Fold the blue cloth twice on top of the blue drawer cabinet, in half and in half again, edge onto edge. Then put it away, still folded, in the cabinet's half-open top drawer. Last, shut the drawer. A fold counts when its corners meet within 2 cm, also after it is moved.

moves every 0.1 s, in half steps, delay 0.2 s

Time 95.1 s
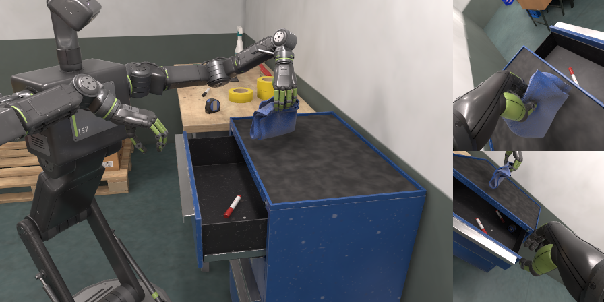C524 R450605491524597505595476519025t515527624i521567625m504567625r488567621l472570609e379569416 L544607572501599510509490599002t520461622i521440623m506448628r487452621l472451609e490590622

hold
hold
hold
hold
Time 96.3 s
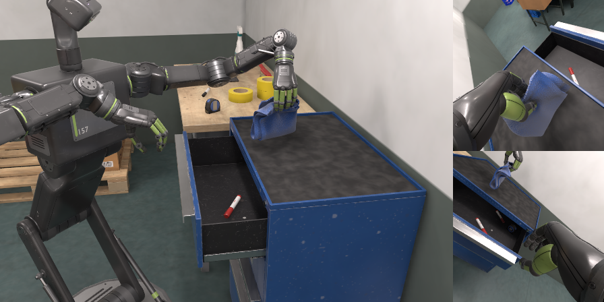C524 R450605491524597505595476519025t515527624i521567625m504567625r488567621l472570609e379569416 L544607572501599510509490599002t520461622i521440623m506448628r487452621l472451609e490590622

L416500543496506500500
L417502540496506500500
L421502539496504500500e411438564
L421504541496504501500e409442552
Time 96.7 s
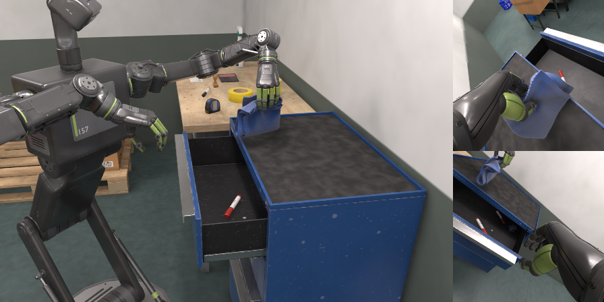C524 R450605491524597505595476519025t515527624i521567625m504567625r488567621l472570609e379569416 L528608580503600508512492599002t520461622i521439623m506448628r487452621l472451609e476585639

L421506541496504500500e407446542
L424510542497504499500e410460534
L428510541497504499500e416468526
L431512539497506499500e418476521
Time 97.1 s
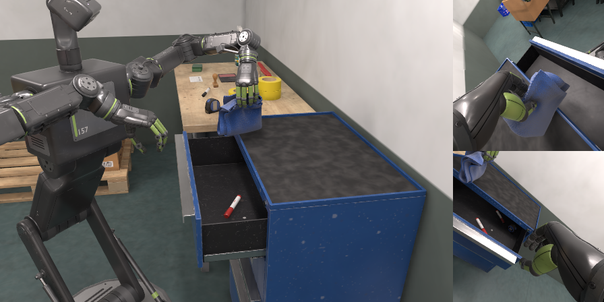C524 R450606491523597505595476519025t515527624i521567625m504567625r488567621l472570609e378570416 L512609589503600505516494599002t520461622i521439623m506448628r487452621l472451609e457572650

L431514539499506498500
L432514541499504496500
L435514538497504499500
L457508523
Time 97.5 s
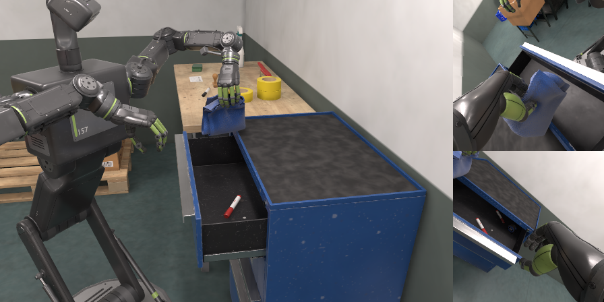C524 R450605491524597505595476519025t515527624i521567625m504567625r488567621l472570609e379570416 L497612598505600503519496598002t520461622i521439623m506448628r487452621l472451609e438566655

hold
hold
hold
hold
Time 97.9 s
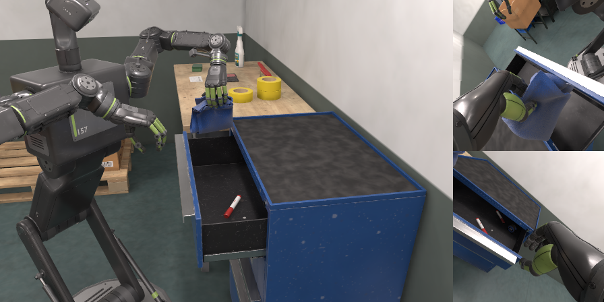C524 R450605491524597505595476519025t515527624i521567625m504567625r488567621l472570609e379569416 L488614603506600502521497598002t520461622i521439623m506448628r487452621l472451609e427566657

hold
L500498500
hold
hold
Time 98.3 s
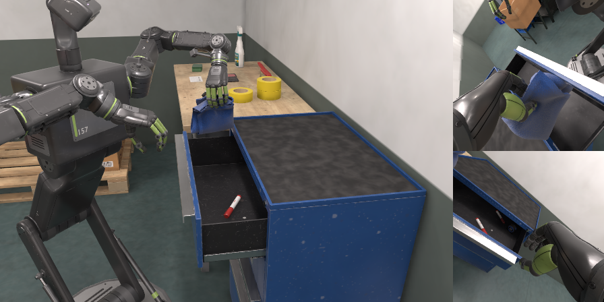C524 R450605491524597505595476519025t515527624i521567625m504567625r488567621l472570609e379569416 L489615603506600502521497598002t520461622i521439623m506448628r487452621l472451609e427566657

hold
hold
hold
hold
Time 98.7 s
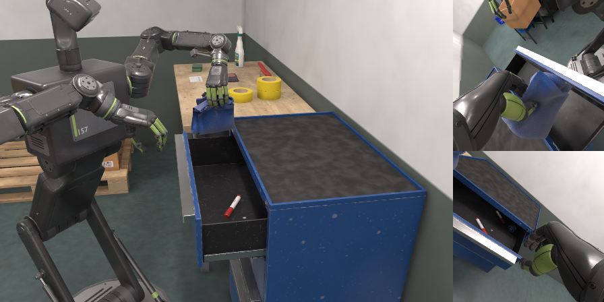C524 R450605491524597505595476519025t515527624i521567625m504567625r488567621l472570609e379569416 L489615603506600502521497598002t520461622i521439623m506448628r487452621l472451609e428566657

hold
hold
hold
hold
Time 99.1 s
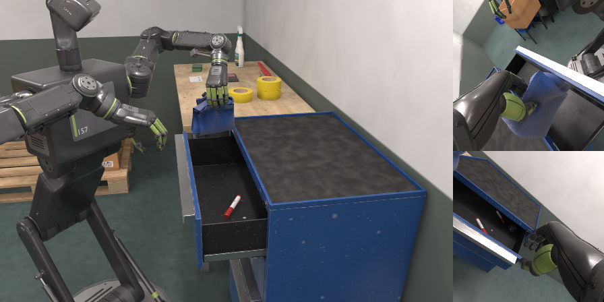C524 R450605491524597505595476519025t515527624i521567625m504567625r488567621l472570609e379569416 L489615603506600502521497598002t520461622i521439623m506448628r487452621l472451609e428566657

hold
hold
hold
hold
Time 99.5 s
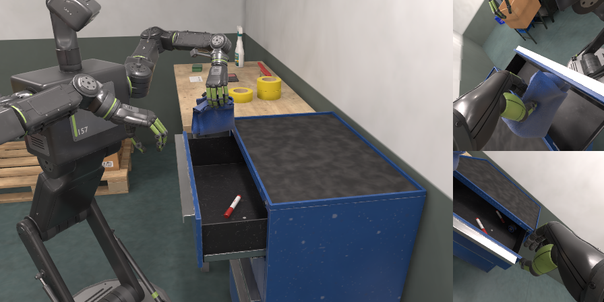C524 R450605491524597505595476519025t515527624i521567625m504567625r488567621l472570609e379569416 L489615603506600502521497598002t520461622i521439623m506448628r487452621l472451609e428566657

hold
hold
hold
hold
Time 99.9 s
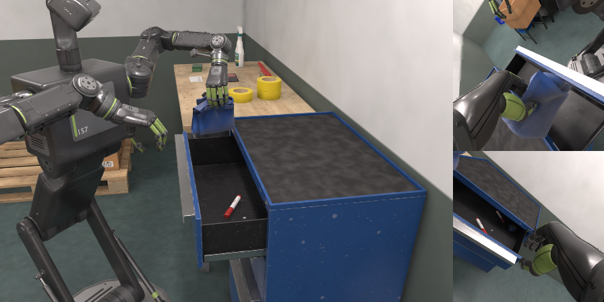C524 R450605491524597505595476519025t515527624i521567625m504567625r488567621l472570609e379569416 L489615603506600502521497598002t520461622i521439623m506448628r487452621l472451609e428566657

hold
hold
hold
hold
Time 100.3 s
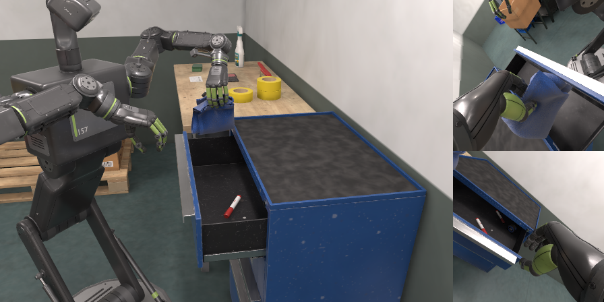C524 R450605491524597505595476519025t515527624i521567625m504567625r488567621l472570609e379569416 L489615603506600502521497598002t520461622i521439623m506448628r487452621l472451609e428566657

hold
hold
hold
hold
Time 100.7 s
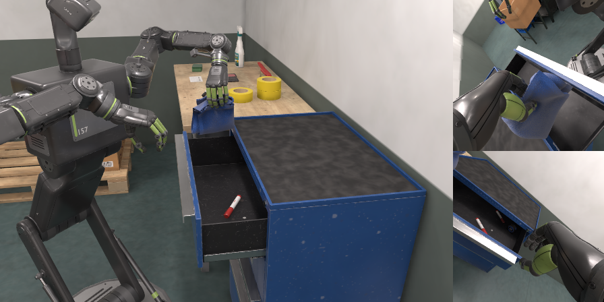C524 R450605491524597505595476519025t515527624i521567625m504567625r488567621l472570609e379569416 L489615603506600502521497598002t520461622i521439623m506448628r487452621l472451609e428566657

hold
hold
hold
hold
